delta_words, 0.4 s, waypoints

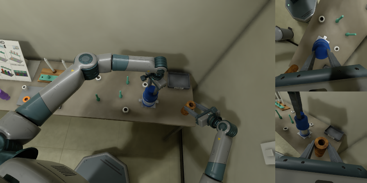R 375 890 346, -34 65 68, 89 0 45, 54. L 144 884 451, 0 100 0, -57 0 82, 49. Base. Camera 1076, 5 90 44, 100 -6 0

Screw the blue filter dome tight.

R right 0 tipaway 0 close 10 L up 1 away 1 cw 18 close 10 B499500500
